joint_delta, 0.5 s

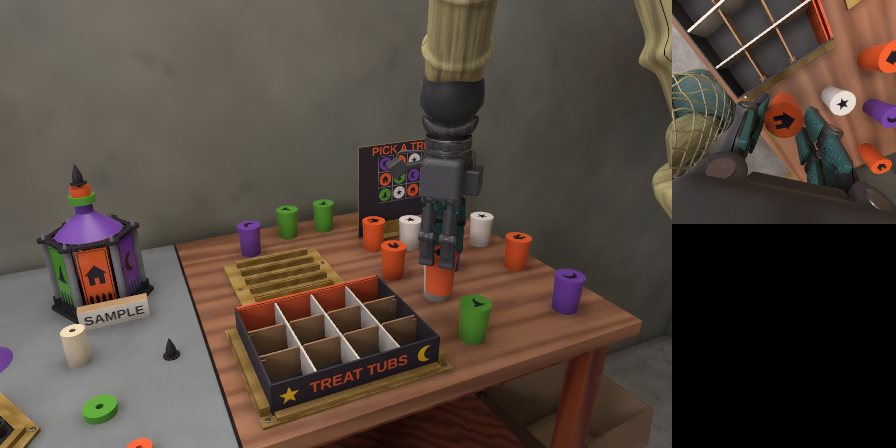R joints 157 4 -59 132 29 -36 -74, 344 -595 952, -1 0 -100, -13 -99 1, 46. Torso joints 535. Base. Camera 288 124 1302, 27 -87 -40, -96 -29 -1

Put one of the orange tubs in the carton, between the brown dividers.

R490497596478485511445495 B500500500
